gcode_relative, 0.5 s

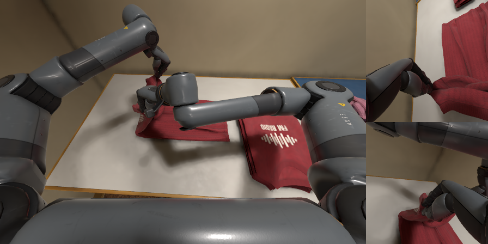R 424 141 179, 2 31 -95, 72 65 23, 0, tips 15 37 124, 24 52 125, 6 51 126, -13 47 121. L 644 118 186, 4 35 -94, -53 80 28, 0, tips 15 -40 124, 23 -46 124, 6 -53 125, -13 -48 121. Base. Head 0 55. Camera 122 0 534, 57 0 -82, 0 -100 0

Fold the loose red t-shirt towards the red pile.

T1 G91 G1 X-13.0 Y36.0 Z0.4 A0.1 B-0.5 C4.8 S0.0
T2 G91 G1 X-11.3 Y54.0 Z0.2 A0.3 B0.2 C4.9 S0.4
M100 (base) -1.4 0.1 -5.2
